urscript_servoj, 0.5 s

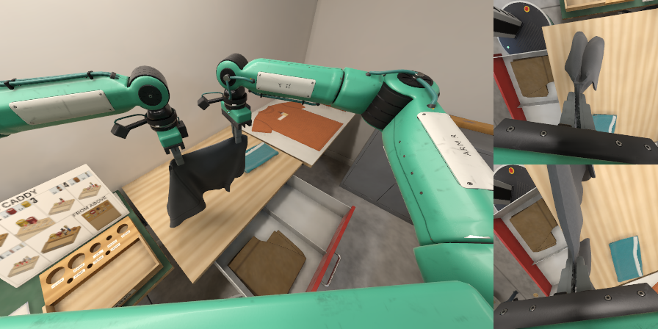R joints 102 16 -91 87 -79 93 -47, 599 0 596, 0 0 -100, 89 47 0, 4. L joints 109 45 -97 115 104 -90 7, 506 176 596, 0 0 -100, 89 45 0, 4. Torso joints 797. Base. Camera 138 -4 939, 70 -4 -71, -6 -100 0
servoj([1.7717, 0.2812, -1.5862, 1.5100, -1.3835, 1.6249, -0.8229]) # right
rq_move(246) # right
servoj([1.8939, 0.7780, -1.6854, 2.0113, 1.8227, -1.5727, 0.1186]) # left
rq_move(245) # left
set_torso([0.797])
set_base([0.000, 0.000, 0.0000])

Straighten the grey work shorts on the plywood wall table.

servoj([1.7817, 0.1854, -1.5978, 1.4535, -1.3676, 1.6121, -0.4814]) # right
servoj([1.8515, 0.8570, -1.6683, 1.8707, 1.7723, -1.6252, -0.3949]) # left
set_base([0.000, 0.000, 0.0003])
